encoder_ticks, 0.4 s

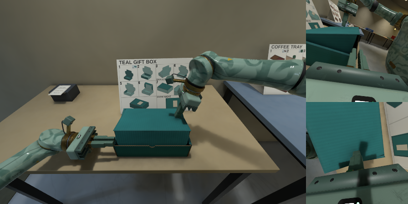R joints 116 32 -103 92 -95 84 -59, 554 -102 135, 1 26 -96, 100 0 1, 0. L joints 32 55 -35 104 -53 69 -104, 449 151 101, 1 -100 -1, -99 -1 11, 8. Torso joints 225. Base. Head 0 38. Camera 203 0 471, 79 0 -61, 0 -100 0
3371,2417,880,3094,963,3007,1381,0,2417,2670,1655,3233,1444,2829,866,8,225,0,0,2048,2048,2478

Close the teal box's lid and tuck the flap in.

3360,2420,877,3105,954,2993,1395,0,2408,2688,1669,3216,1454,2864,838,9,225,0,0,2048,2047,2478
